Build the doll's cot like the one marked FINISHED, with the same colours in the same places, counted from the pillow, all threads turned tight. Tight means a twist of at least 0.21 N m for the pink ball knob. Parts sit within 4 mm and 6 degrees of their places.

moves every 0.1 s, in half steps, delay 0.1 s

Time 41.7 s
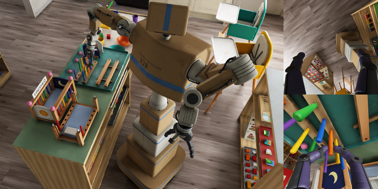C549 R406833608477594475572499430010t500486646i500513647e436716606 L552748386500600500428500570126t500575646i500426647e597653411

Rt500503499i500495498
Rt500506497i500491495
Rt500509496i500488494
Rt500508496
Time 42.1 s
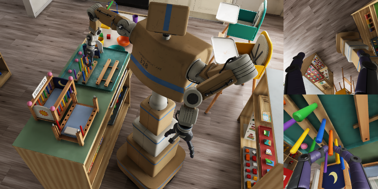C549 R406833608477594475572499430008t500487646i500511646e436716606 L552748386500600500428500570126t500575646i500426647e597653411

Rt500509496i500488495
hold
R504496500t500508497
R505496498
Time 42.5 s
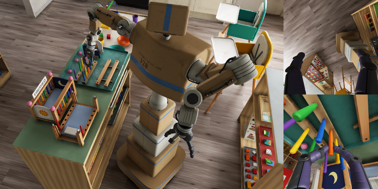C549 R407833608477594475572499430007t500488646i500511646e436716606 L552748386500600500428500570126t500575646i500426647e597653411

hold
hold
hold
R502478501
R503456499e509456513 Le499500497
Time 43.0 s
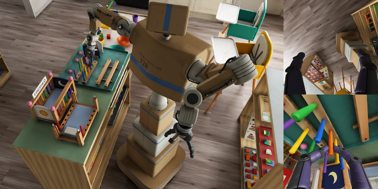C549 R407833608477594475572499430007t500488646i500511646e436716606 L552748386500600500428500570126t500575646i500426647e597653411

R503426499
R504404495
R502390486499498502500
R506388474500494500500
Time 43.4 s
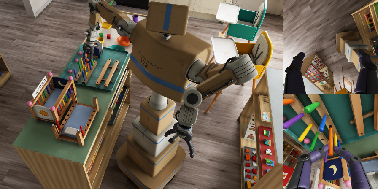C549 R407820608476594476571500430007t500488646i500511646e440702609 L552748386501600500428500570126t500575646i500426647e597653410

R504396453498490499500
R505412434498486499500
R505436414498480499500
R508462400498478499500
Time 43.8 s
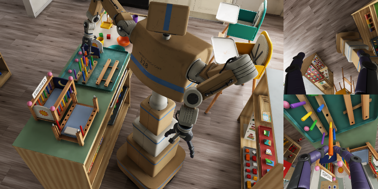C549 R407800599477594474576500435007t500488646i500511646e447682609 L552748386501600500428500570126t500575646i500426647e597653411

R508488391498476499500
R507506388500476500500
R508520391500476500500
R508528391498476499500
